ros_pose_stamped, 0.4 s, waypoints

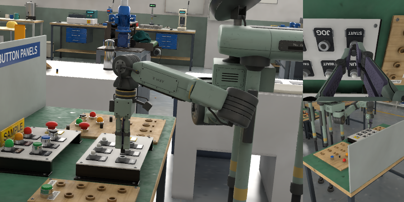R 491 229 96, 0 -1 -100, 0 100 -1, 11. Base. Camera 253 1642 532, 11 -97 -20, -99 -12 6
pose: {position: {x: 0.4906, y: 0.2287, z: 0.0961}, orientation: {x: -0.001, y: 1.000, z: -0.004, w: 0.002}}
gripper: {position: 0.0111}
base: {forward: 0.0000, left: 0.0000, turn_left: 0.000}

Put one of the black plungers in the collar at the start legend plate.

pose: {position: {x: 0.4899, y: 0.2305, z: 0.0903}, orientation: {x: -0.001, y: 1.000, z: -0.001, w: 0.001}}
gripper: {position: 0.0000}
